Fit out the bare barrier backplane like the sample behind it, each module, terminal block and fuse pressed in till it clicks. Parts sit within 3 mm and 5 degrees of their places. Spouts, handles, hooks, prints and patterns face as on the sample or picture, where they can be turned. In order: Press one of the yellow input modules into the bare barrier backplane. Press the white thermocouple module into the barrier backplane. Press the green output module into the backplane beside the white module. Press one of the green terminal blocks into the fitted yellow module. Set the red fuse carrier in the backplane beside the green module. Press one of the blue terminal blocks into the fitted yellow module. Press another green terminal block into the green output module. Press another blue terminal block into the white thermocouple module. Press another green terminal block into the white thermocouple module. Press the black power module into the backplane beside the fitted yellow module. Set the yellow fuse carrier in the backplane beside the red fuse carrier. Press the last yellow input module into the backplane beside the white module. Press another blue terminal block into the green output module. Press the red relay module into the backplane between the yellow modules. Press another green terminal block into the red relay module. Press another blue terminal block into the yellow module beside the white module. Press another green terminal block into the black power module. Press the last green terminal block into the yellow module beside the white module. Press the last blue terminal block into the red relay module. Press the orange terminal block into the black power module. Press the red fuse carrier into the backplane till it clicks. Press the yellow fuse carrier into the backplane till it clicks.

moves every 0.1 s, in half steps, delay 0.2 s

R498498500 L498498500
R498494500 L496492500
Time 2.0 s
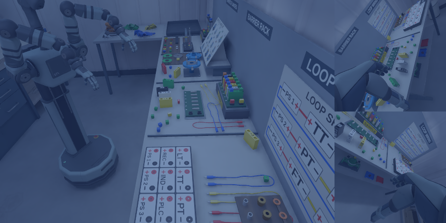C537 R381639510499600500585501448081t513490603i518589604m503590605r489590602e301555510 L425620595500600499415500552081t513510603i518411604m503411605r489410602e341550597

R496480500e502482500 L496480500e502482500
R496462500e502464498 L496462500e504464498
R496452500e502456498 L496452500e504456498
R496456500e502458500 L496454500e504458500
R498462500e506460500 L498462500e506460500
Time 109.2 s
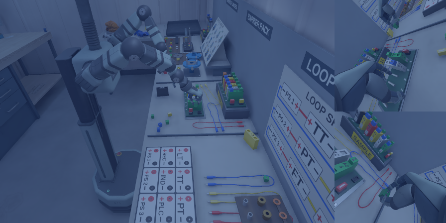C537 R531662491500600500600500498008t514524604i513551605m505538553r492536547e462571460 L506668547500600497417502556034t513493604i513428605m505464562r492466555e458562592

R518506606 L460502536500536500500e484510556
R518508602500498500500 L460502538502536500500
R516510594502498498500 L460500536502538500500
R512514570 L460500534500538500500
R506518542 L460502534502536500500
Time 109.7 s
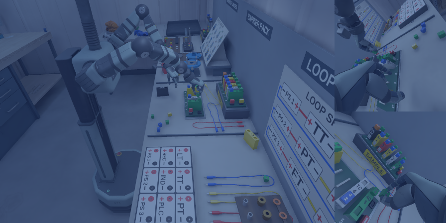C537 R536664517500600500600500500008t514524604i513551605m505538553r492536547e466578479 L497669556500600498438501579034t513493604i513428605m505464562r492466555e454563603

R502526516 L460502534502536500500
R500530500 L460500534502536500500
R498520496 L462502534502536500500
L462502534500534500500
L466504530500530500500
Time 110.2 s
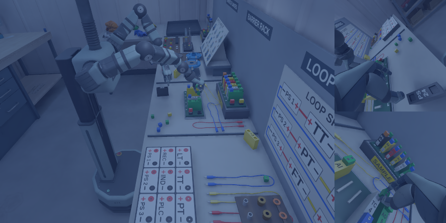C537 R538671528501600500600499500008t514524604i513551605m505538553r492536547e467587489 L485669566500600499472501596034t513493604i513428605m505464562r492466555e448563612

L472504524502524500500
R498498498 L480508514502516500500
L488510506502510500500
L494508502
hold
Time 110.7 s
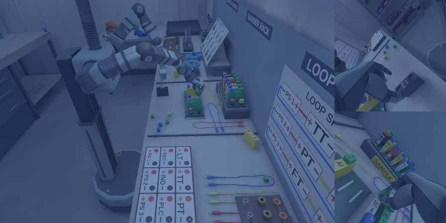C537 R538671528501600500600499501008t514524604i513551605m505538553r492536547e467587489 L478671573500600500494500600034t513493604i513428605m505464562r492466555e448563613

hold
hold
hold
L498498496
L498498494
L498498494
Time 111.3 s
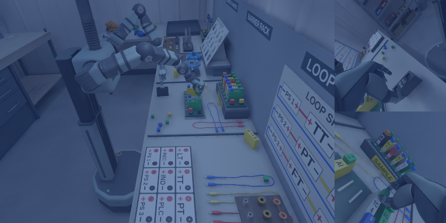C537 R538671528501600500600499501008t514524604i513551605m505538553r492536547e467587489 L478672573500600500495500600034t513493604i513428605m505464562r492466555e448564613

hold
hold
hold
R498500494498498500500
R498502492496496502500
R498504492
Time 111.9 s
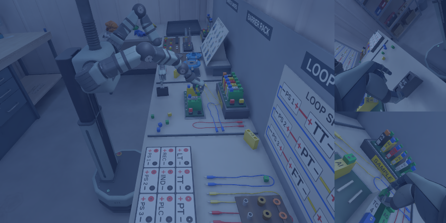C537 R538672528501600500600499501008t514524604i513551605m505538553r492536547e467587489 L478672573500600500495500600034t513493604i513428605m505464562r492466555e448564612

R496506496500500500500
R496508496
R498510498
R498508498
hold
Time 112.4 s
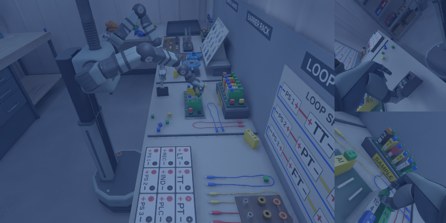C537 R538674527500600499600500502008t514524604i513551605m505538553r492536547e467587489 L478672573500600500495500600034t513493604i513428605m505464562r492466555e448564612

hold
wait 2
R496506496502502500500t501519494i503483494r500500501
R496514496504504502500t502530487i505473487m500500501
R494520496t504536481i507466480
R492526496500500504500i506466479
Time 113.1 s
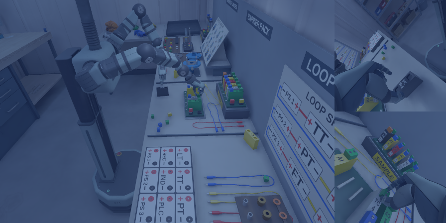C537 R538675527500600500600500501008t514524604i514551605m505538553r492536547e468589489 L478672573500600500495500600034t513493604i513428605m505464562r492466555e448564612

R490532494t504536481i507465479
R490536494500498506500i508464478m500500499r500500499
R490538494
R490534494
R492524494498500504500
